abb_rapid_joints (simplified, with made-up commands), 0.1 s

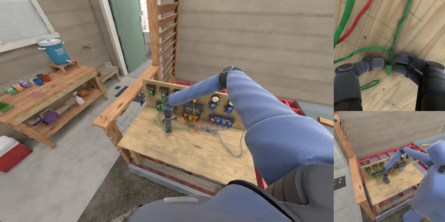R joints 83 27 -124 88 -51 -9 -24, 768 -167 4, 6 1 -100, -99 8 -6, 25, tips 0 -24 159, 15 23 160, -15 23 160. Torso joints 926. Camera 138 -23 923, 68 -15 -72, -21 -98 0
MoveAbsJ [82.7,27.0,-123.9,88.0,-50.7,-8.6,-24.4], v10, fine, tool0;
g_MoveTo 24.6;
Set_thumb [0.0,-24.3,158.6];
Set_index [15.2,22.5,159.6];
Set_middle [-15.2,23.1,159.9];
Set_torso [926.1];

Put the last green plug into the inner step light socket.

MoveAbsJ [82.4,26.8,-123.9,87.6,-50.5,-8.6,-24.5], v20, fine, tool0;
g_MoveTo 24.8;
Set_thumb [0.0,-24.2,158.6];
Set_index [15.2,22.7,159.6];
Set_middle [-15.2,23.6,159.9];
